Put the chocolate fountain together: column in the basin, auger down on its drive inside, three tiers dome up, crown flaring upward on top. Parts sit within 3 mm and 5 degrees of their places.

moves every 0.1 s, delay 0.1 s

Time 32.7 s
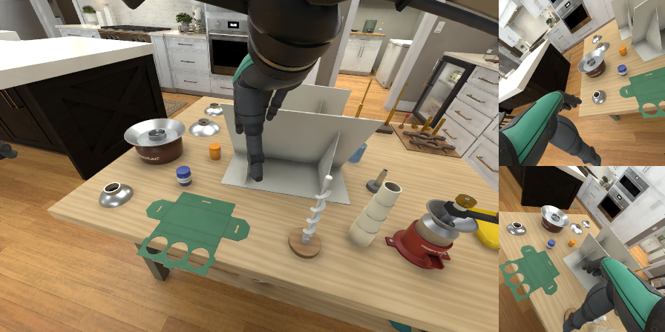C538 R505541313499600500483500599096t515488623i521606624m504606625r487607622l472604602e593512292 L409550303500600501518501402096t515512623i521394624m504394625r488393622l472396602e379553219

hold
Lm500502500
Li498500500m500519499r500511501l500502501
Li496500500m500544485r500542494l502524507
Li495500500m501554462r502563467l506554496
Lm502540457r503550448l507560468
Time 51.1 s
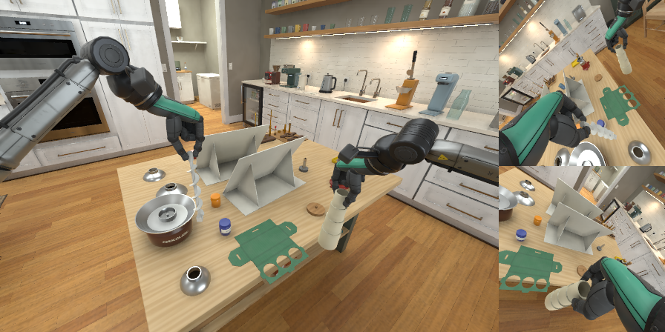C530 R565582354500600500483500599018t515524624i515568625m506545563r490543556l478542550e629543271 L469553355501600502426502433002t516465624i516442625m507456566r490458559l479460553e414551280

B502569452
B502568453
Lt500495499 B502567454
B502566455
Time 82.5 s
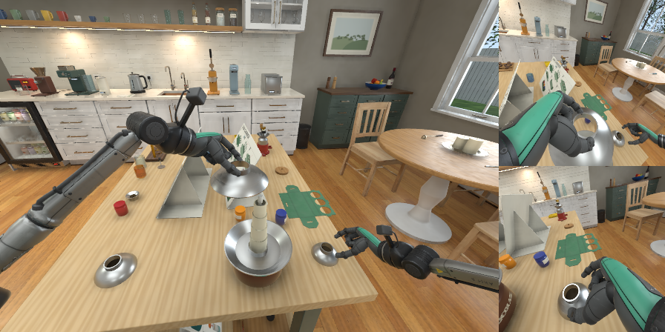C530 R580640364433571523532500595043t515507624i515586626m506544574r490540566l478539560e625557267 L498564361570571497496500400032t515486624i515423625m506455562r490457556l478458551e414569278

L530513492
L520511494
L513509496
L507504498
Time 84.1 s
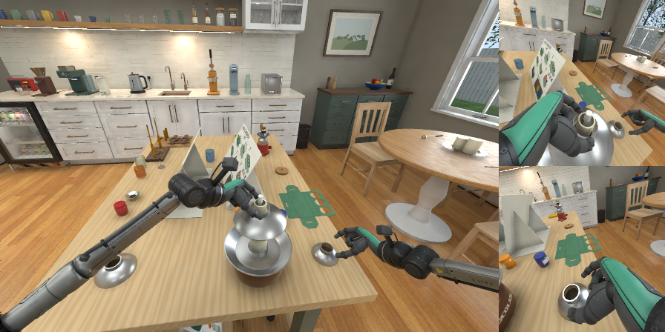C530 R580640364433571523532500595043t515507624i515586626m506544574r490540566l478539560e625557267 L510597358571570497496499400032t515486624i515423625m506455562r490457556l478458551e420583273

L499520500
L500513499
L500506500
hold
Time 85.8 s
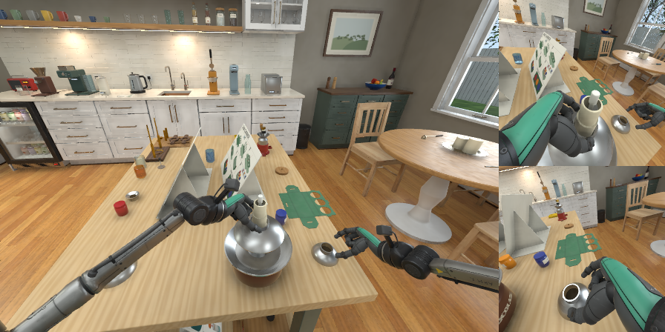C530 R580640364433571523532500595043t515507624i515586626m506544574r490540566l478539560e625557267 L510608359571571497496499400032t515486624i515423625m506455562r490457556l478458551e421587270

L500505500
L500505500
L500505500t503479497
L500505500
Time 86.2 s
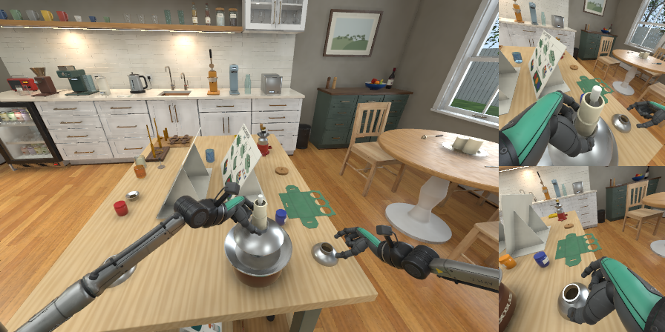C530 R580640364433571523532500595043t515507624i515586626m506544574r490540566l478539560e625557267 L510610358570571497496499400032t515486624i515422625m506455562r490457556l478458551e421588270

L500505499
L500505499
L499506500
L500506500
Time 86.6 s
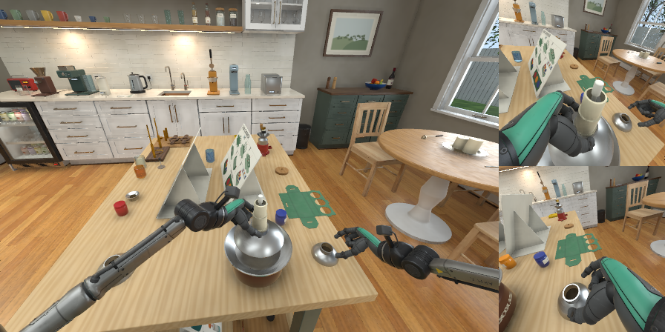C530 R580640364433571523532500595043t515507624i515586626m506544574r490540566l478539560e625557267 L510612358570571497496500400032t516486625i515423625m506455562r490457556l478458551e422589269

L500505499
L500505499
L500505500
L500505500
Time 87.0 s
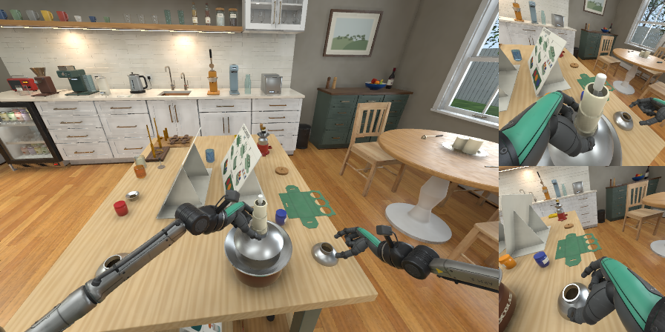C530 R580640364433571523532500595043t515507624i515586626m506544574r490540566l478539560e625557267 L510615358570571497496499400032t516486625i515422625m506455562r490457556l478458551e422590269

L500505500
L500505500
L500505500
hold
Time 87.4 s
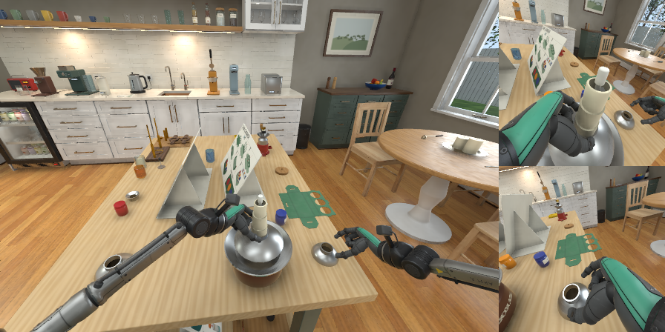C530 R580640364433571523532500595043t515507624i515586626m506544574r490540566l478539560e625557267 L510617359570571497496499400032t516486625i515423625m506455562r490457556l478458551e422590268

L500501499
hold
hold
L500500500
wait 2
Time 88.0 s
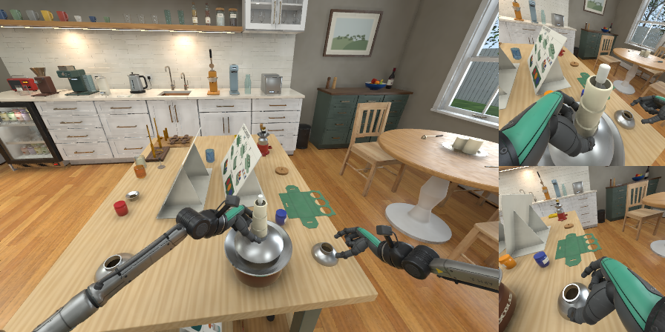C530 R580640364433571523532500595043t515507624i515586626m506544574r490540566l478539560e625557267 L510618359570571497496500400032t516486625i515423625m506455562r490457556l478458551e423590268

Lt500487498i501513498
Lt500498500i500502500
Lt500501500i500499500
Lt500501500i500499500
Lt500501500i500498500
L499499500t500502500i500498500
L498497500t500507500i500493500m500501503r500501502l500501502
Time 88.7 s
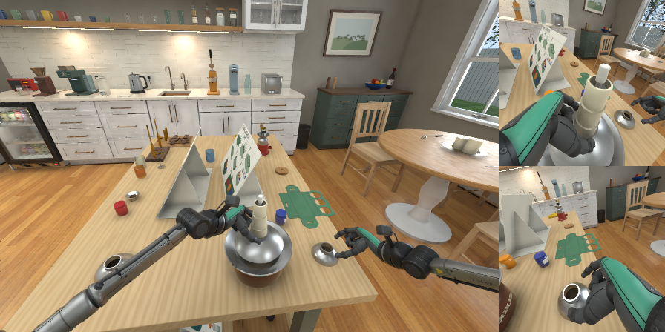C530 R580640364433571523532500595043t515507624i515586626m506544574r490540566l478539560e625557267 L510618358570571497496500400036t515488625i515420625m506455562r490457556l478458551e423590268

L495494500t500510500i500489500m500502507r500501504l500501503
L485485501m500502507l501502505
L473477501m500500507r500501506l501501503e479488498
L459482500500498500500m500500505l501502503e471488491
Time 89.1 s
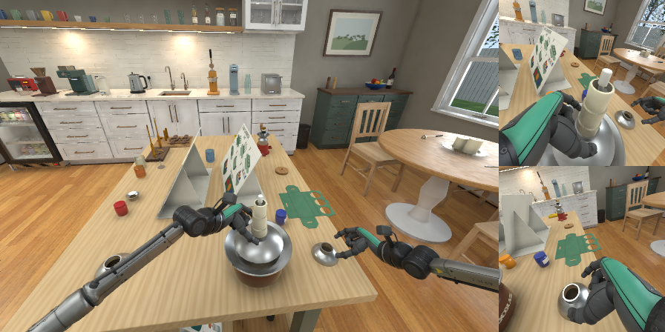C530 R580640364433571523532500595043t515507624i515586626m506544574r490540566l478539560e625557267 L507615359570571497496500400049t515497625i515410625m506457569r490458560l478459554e420590268

L449494498500497500500r500501505l501501503
L445504496499497500500m500500502r500500502
L444508496500497500500r500500502l500500502
L445510496500497500500
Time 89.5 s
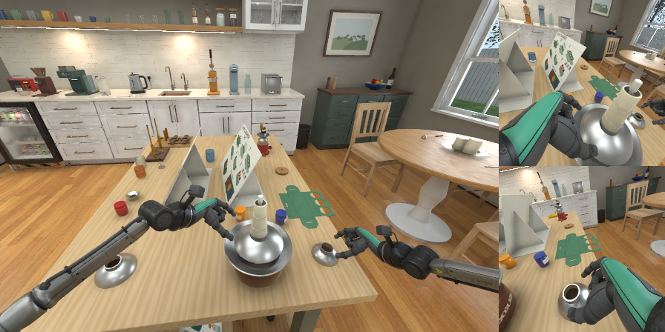C530 R580640364433571523532500595043t515507624i515586626m506544574r490540566l478539560e625557267 L487612358570571500500499400051t515499625i515409625m506457574r490460565l479461558e408586262

L445512496500497500500
L445512496500497500500
L444513495500497500500
L445513495500497500500
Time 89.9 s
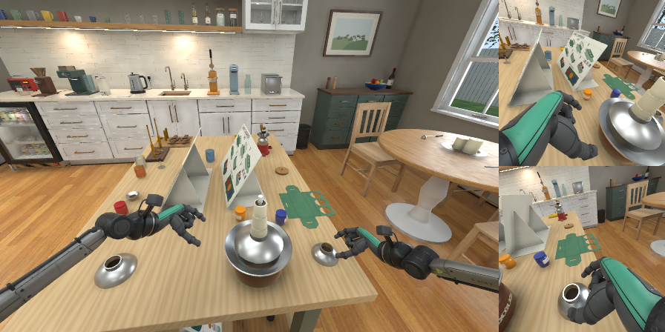C530 R580640364433571523532500595043t515507624i515586626m506544574r490540566l478539560e625557267 L464616356570571503505500400051t515499625i515409625m506457574r490460566l478461559e398584252

L445514495499496500500e486493482
L446514495499496500500e488494484
L446514495500496500500e491497485
L446515494500497500500e494500487
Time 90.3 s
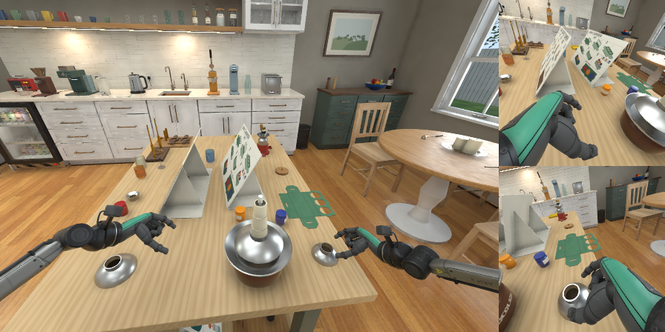C530 R580640364433571523532500595043t515507624i515586626m506544574r490540566l478539560e625557267 L441622354570571507510499401051t515499625i515409625m506457574r490460566l478461559e392582244

L446515494500496500500e496500489
L446516493500496500500e498501492
L446517493500496500500e500502494
L448518494500496500500e502503498
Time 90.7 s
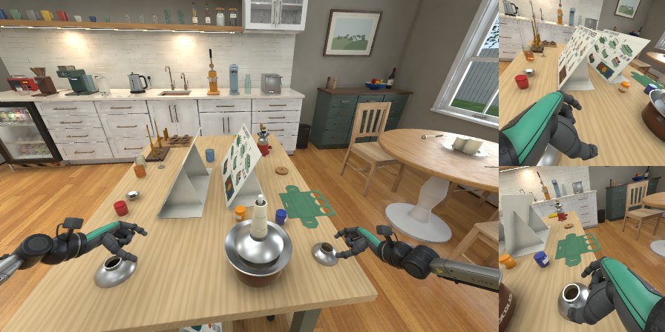C530 R580640364433571523532500595043t515507624i515586626m506544574r490540566l478539560e625557267 L418628351569571511516500401051t515499625i515409625m506457574r490460566l478461559e391582239

L452518494500495500500
L458515495500496500500
L466514496500497500500
L476510498500498501500
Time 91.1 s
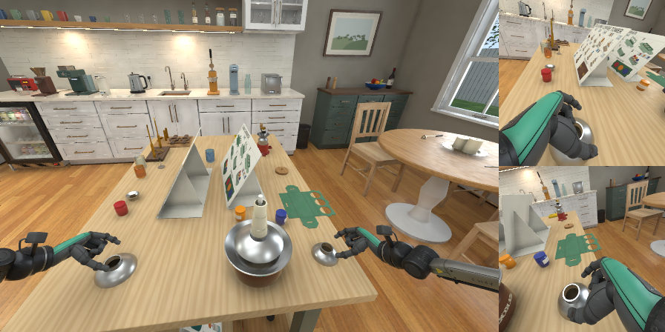C530 R580640364433571523532500595043t515507624i515586626m506544574r490540566l478539560e625557267 L397636349569571515522500402051t515499625i515409625m506457574r490460566l478461559e392583239

L484507499500498501500
L492503500
hold
hold
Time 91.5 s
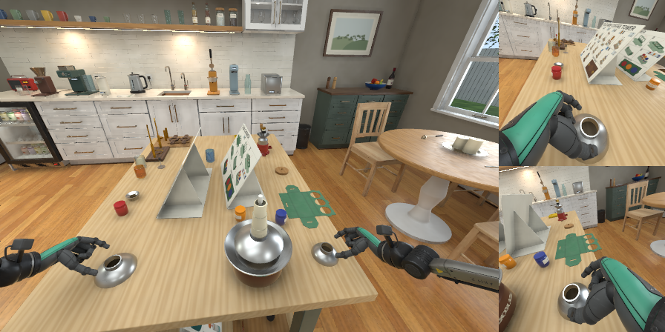C530 R580640364433571523532500595043t515507624i515586626m506544574r490540566l478539560e625557267 L390639348568571517524500403051t515499625i515409625m506457574r490460566l478461559e393584242

hold
hold
L505510503t500496500i500505500
L510519506
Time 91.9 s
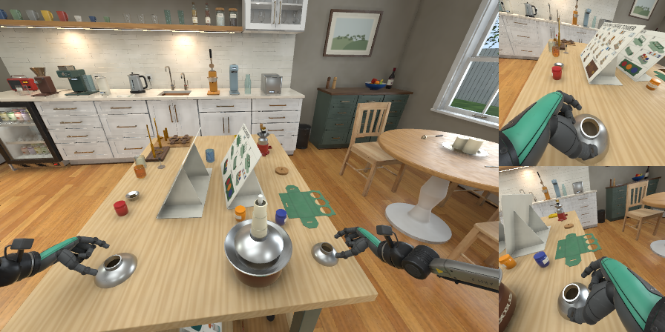C530 R580640364433571523532500595043t515507624i515586626m506544574r490540566l478539560e625557267 L390639348568571517524500403051t515499625i515409625m506457574r490460566l478461559e393584242

L512520507t500496500
L510514505t500499500i500501500
L506507501t500495500i501506500m500500499r500500499
L503502499t500499500i500501500m500499500r501500500
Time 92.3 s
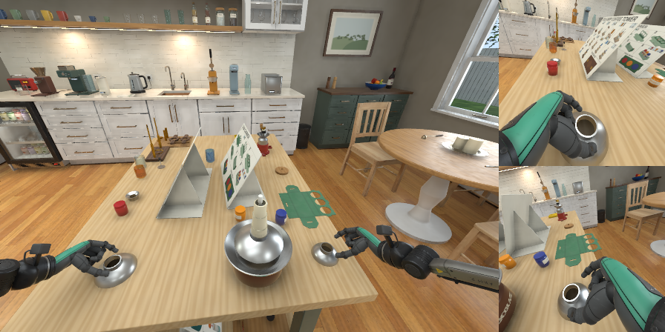C530 R580640364433571523532500595043t515507624i515586626m506544574r490540566l478539560e625557266 L394646350568571517524500403045t515495625i515414625m506457574r490460566l478461559e397587246

Lt500496500i500504500m500499500
Lt499500500i500497500m500500501
Lt500499500i500502500r499500500
Lt500497500i500505500r499500500
Li500505500
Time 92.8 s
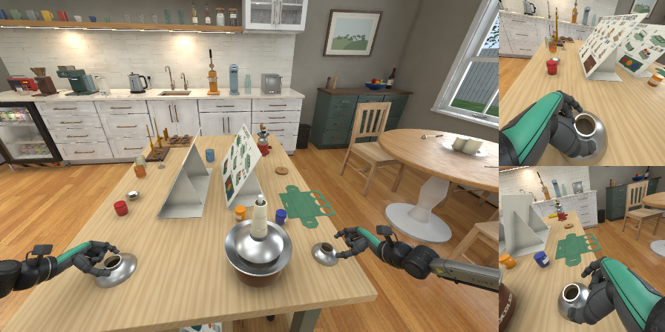C530 R580640364433571523532500595043t515507624i515586626m506544574r490540566l478539560e625557267 L395647350568571517524500403041t515492625i515416625m506456575r490460566l478461559e397587245

Lt500496500i500505500
Lt500496500i500505500
Li500505500
Lt500496500i500501500
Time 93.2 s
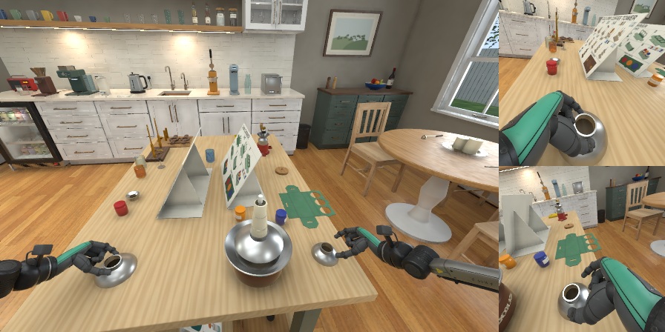C530 R580640364433571523532500595043t515507624i515586626m506544574r490540566l478539560e625557267 L395646350568571517524500403033t515487625i515423626m506456575r490460566l478461559e397587245

Lt500496500i500499500
Lt500499500i500502500
Lt501493499i501510499m500500498r500500499l501500499
Lt501485498i502518497m500500497r500500497l501500497
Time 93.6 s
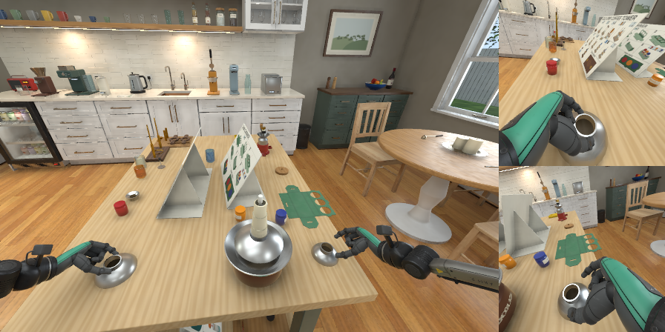C530 R580640364433571523532500595043t515507624i515586626m506544574r490540566l478539560e625557267 L395646350568571517524500403030t515485625i515424626m506456575r490460566l478461559e397587245

Lt501480496i502521495m500500497
L500497500m500500497r500500497l501500497
L502482500t501478496i502521495m500500497r500500497l501499497
L505466500t502478496m500500497
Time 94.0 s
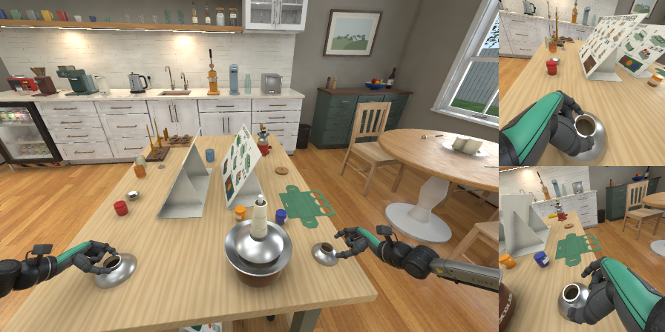C530 R580640364433571523532500595043t515507624i515586626m506544574r490540566l478539560e625557267 L395646350568571517524500403028t515484624i515426625m506456570r490460562l479461556e397587245

L517457500500501500500m500500497r500500497l500500498e480483482
L531457500m500500497l500500498
L539458500500502499500m500500497r500499497
L540459500
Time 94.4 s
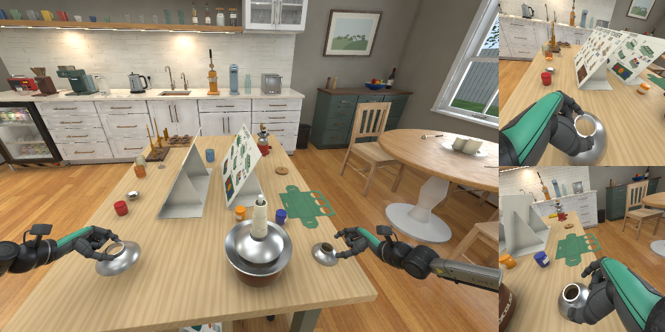C530 R580640364433571523532500595043t515507624i515586626m506544574r490540566l478539560e625557267 L404628351568572516523500403028t515484624i515427625m506456567r490460559l479460553e390581238

R500500500 L540458500m500500497r500499498l500499499
L541459500500501500500
L541460501
L541460501500501499500m500499499r500499499l500499499
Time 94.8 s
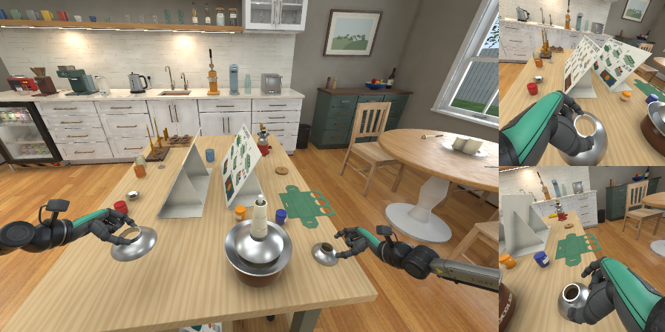C530 R580640364433571523532500595043t515507624i515586626m506544574r490540566l478539560e625557267 L421612351568572515522500402028t515484624i515427625m506456563r490459557l478459552e386575235

L541461501500502499500
L541461501
L543461501r499499499e502493516
L544462501500501500500
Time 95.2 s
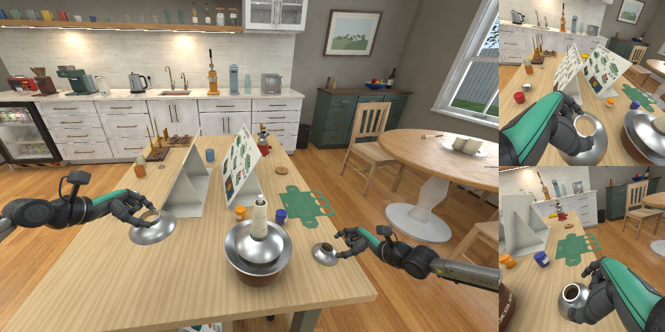C530 R580640364433571523532500595043t515507624i515586626m506544574r490540566l478539560e625557267 L438595351569571514520500402028t515484624i515427625m506455563r490458556l478458551e385572239

L543463501500502500500
L544464502
L545465502
L547467502500501500500
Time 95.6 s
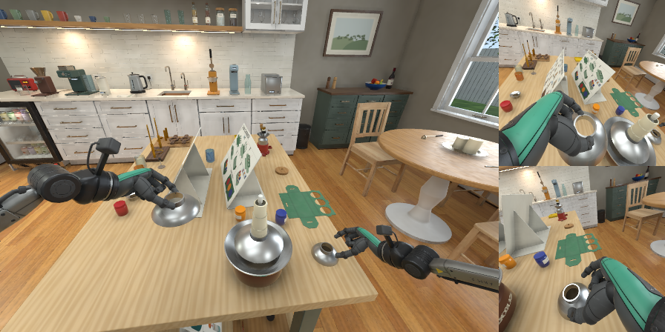C530 R580640364433571523532500595043t515507624i515586626m506544574r490540566l478539560e625557267 L457580352569571513519500402028t515484624i515427625m506455563r490457556l478458551e388570248

L549470503
L550473504500501500500
L552479504500502500500e526494534
L554485505e529494533
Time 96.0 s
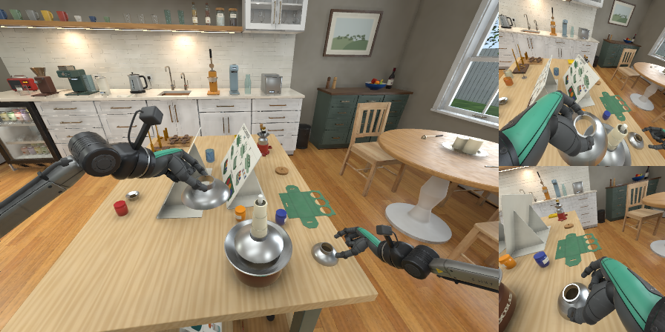C530 R580640364433571523532500595043t515507624i515586626m506544574r490540566l478539560e625557267 L478568354569571512517499401028t515484624i515427625m506455563r490457556l478458551e396570262

L554493506e531498530
L551502506e532502526
L544508505501501500500e528504519
L535510504e523504513
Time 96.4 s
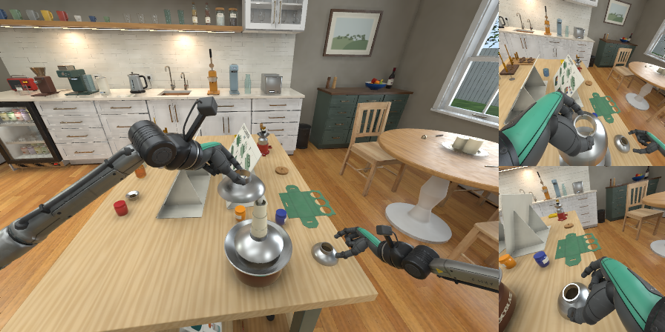C530 R580640364433571523532500595043t515507624i515586626m506544574r490540566l478539560e625557266 L500567356569571511516499401028t515484624i515427625m506455563r490457556l478458551e409568275

L524510503
L516508502
L508504501
hold
